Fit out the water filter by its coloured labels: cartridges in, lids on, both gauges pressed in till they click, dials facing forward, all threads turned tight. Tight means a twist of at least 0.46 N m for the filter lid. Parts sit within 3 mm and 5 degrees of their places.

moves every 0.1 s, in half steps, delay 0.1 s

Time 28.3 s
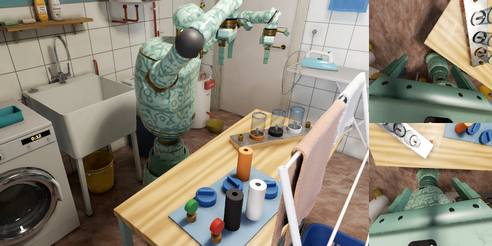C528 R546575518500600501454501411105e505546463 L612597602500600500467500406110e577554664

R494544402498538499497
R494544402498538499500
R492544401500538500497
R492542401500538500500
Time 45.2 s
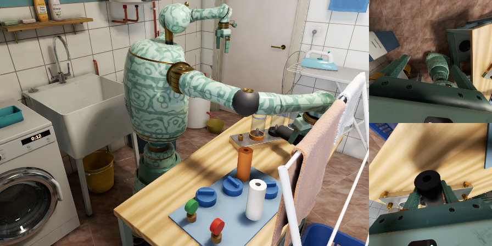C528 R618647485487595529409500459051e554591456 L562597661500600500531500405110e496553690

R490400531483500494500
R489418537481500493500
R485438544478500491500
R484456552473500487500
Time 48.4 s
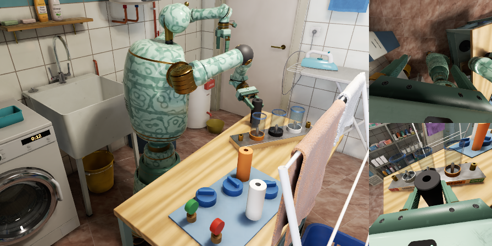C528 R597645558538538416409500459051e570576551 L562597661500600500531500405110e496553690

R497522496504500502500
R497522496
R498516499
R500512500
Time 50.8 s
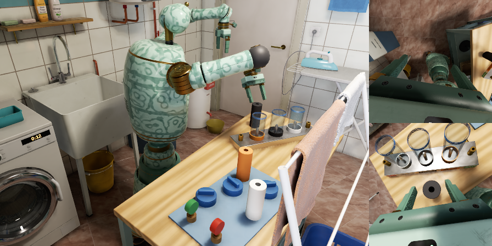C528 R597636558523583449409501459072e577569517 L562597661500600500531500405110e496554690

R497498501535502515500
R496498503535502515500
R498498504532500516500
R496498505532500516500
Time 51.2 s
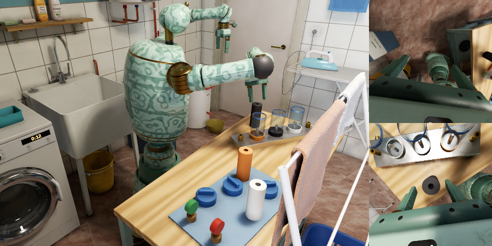C528 R597636558511597476409500460072e578575502 L562597661500600500531500405110e496554690

R496502505533500514500
R496504503532500513500
R497502501520500510500
hold
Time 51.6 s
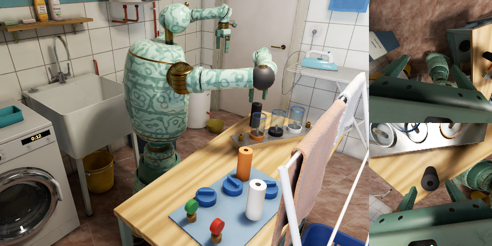C528 R596636559501600499409500460072e576582491 L562597661500600500531500405110e496554690

hold
hold
hold
R502512501
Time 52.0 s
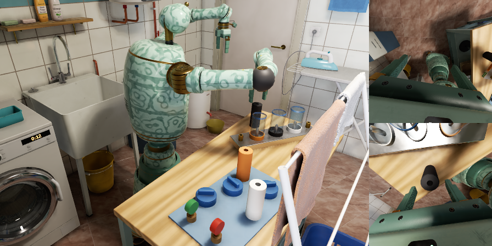C528 R596636559500600500409500459072e576583490 L562597661500600500531500405110e496554690

R502526501
R502530501e503522504
R500526500e502522501
R497514501
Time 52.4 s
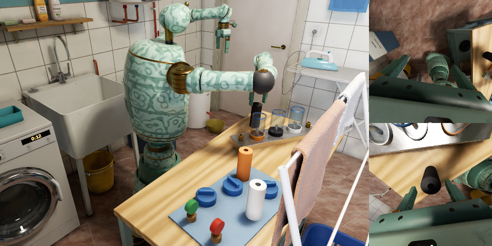C528 R597642560500600500409500459072e576586490 L562597661500600500531500405110e496553690

R498504499
hold
R498500499500500500470
hold
hold
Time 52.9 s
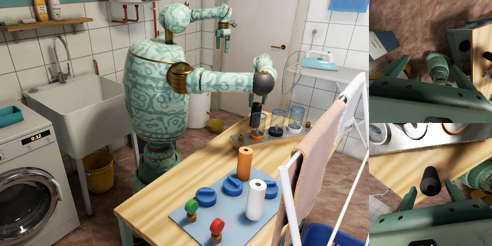C528 R596643560500600500409500459070e576588490 L562597661500600500531500405110e496553690

hold
hold
R500498500
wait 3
Re500492500
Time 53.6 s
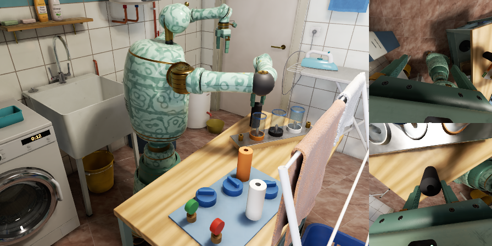C528 R596643560500600500409500459051e577588490 L562597661500600500531500405110e496554690

Re499476502
Re497460505
Re496456505
Re496460505
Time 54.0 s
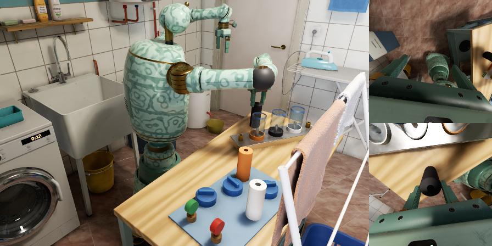C528 R597643560500600500409500459051e576583490 L562596661500600500531500405110e496553690

hold
hold
hold
hold
R498476499
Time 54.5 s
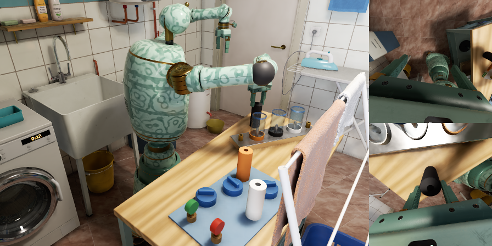C528 R597643560500600500409500459051e576578491 L562597661500600500531500405110e496554690

R498452499
R498428499
R498412499
R499408502
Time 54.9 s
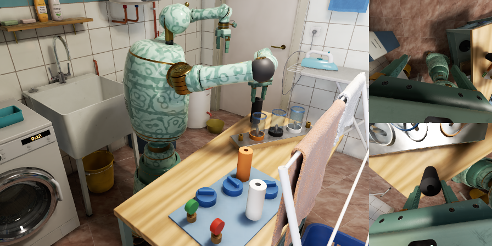C528 R596634560500600500409500459051e574573491 L562597661500600500531500405110e496554690

R500408500498500499500
R498408499
R498412499
R498430499
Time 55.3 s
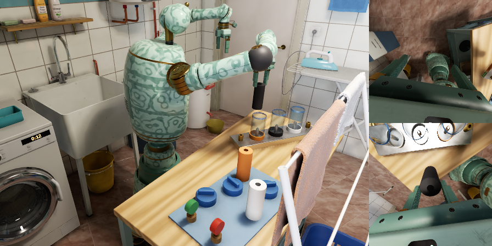C528 R596614560500600500409500459051e571563492 L562597661500600500531500405110e496554690

R500450500
R499474502
hold
R498498499
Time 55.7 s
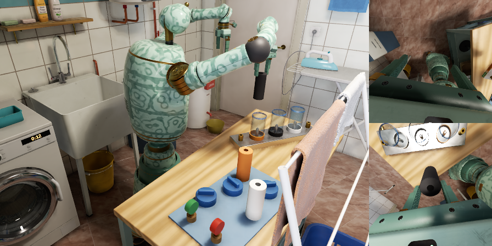C528 R596602560500600500409500459051e569557493 L562597661500600500531500405110e496554690

hold
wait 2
B501501497
B502502487
B504504474
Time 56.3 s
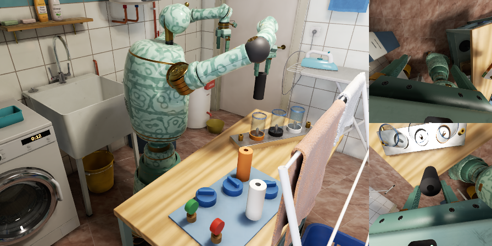C528 R596602559500600500408500460051e569557493 L562597661500600500530500405110e496554690

B507507461
B509509449
B511510439
B512511432
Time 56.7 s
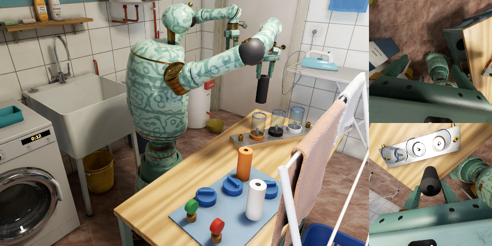C528 R597602548500600500405500470051e562557485 L574597653500600500519500402110e512554689

B513512428
B513512427
B513512428
B512511431
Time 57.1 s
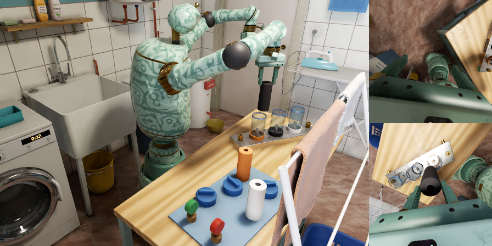C528 R593602524500600500400500494051e546557473 L596597631500600500495500400110e541554683

B511510438
B509509448
B507507458
B505505471
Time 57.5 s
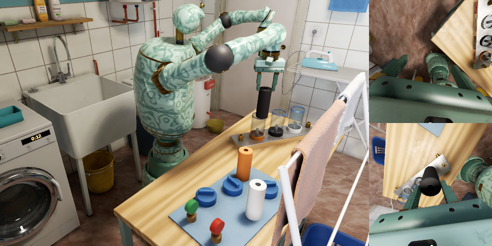C528 R587602507500600500401500512051e530557465 L609597612500600500477500403110e566554672

B503503485
hold
hold
hold
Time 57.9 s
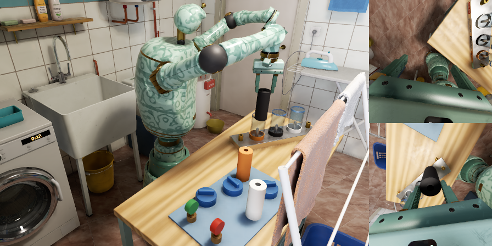C528 R585602504500600500401500516051e525557463 L612597607500600500473500404110e573554668

hold
hold
R521496517
R544492537
R565488554
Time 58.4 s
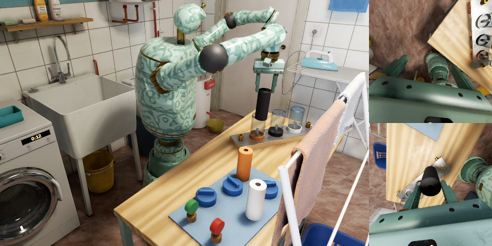C528 R585602504500600500401500516051e527556465 L612597608500600500473500404110e572554668

R577488561
R580490565
R579492562
R562496550
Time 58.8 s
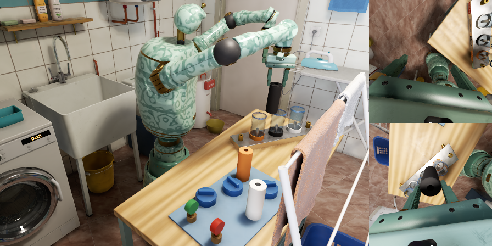C528 R602600518499600500401499516051e541555482 L612597608500600500473500404110e572554668

R543502534
R524504518
R512500508
R503498504
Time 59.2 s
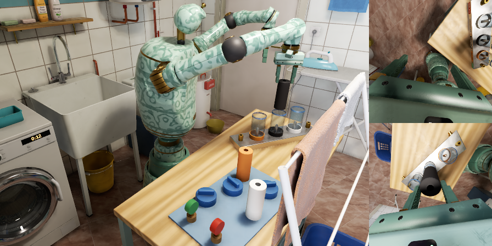C528 R613600526500600500401500516051e548557496 L612597608500600500473500404110e572554668

R499498502
hold
hold
hold
R496520503501500498500
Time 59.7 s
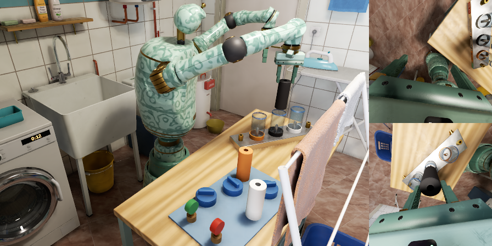C528 R613600526500600500401500516051e548557497 L612597608500600500473500404110e572554668

R497544505
R498560504
R498566499
R498570499
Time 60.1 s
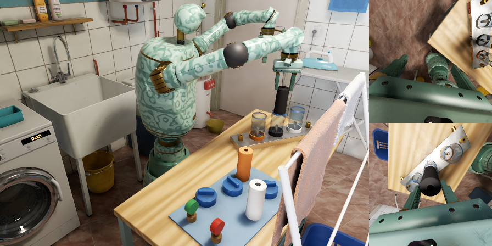C528 R613611527501600500401501516051e549561493 L612597608500600500473500404110e572554668

R497572501
R497568501
R497564501
R498548499
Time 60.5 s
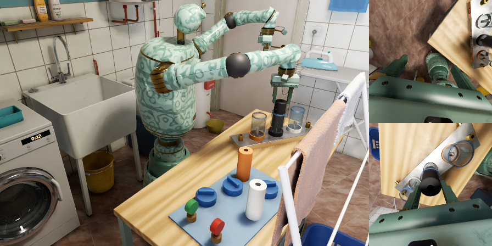C528 R613627527501600500401501516051e551570489 L612597608500600500473500404110e572554668

R498532499
R499522502
R499518502
hold
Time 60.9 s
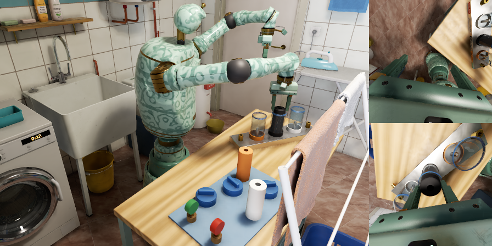C528 R613635527501600500401501516051e552575488 L612597608500600500473500404110e572554668

R498500499
hold
hold
R500500500500500500515
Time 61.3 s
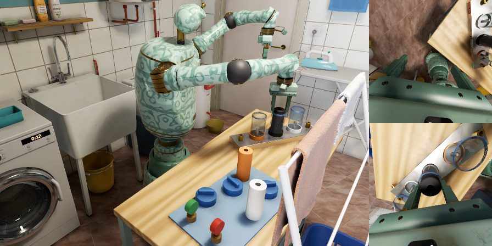C528 R613635527501600500401501516051e552575488 L612597608500600500473500404110e572554668

hold
hold
R497498501
hold
hold
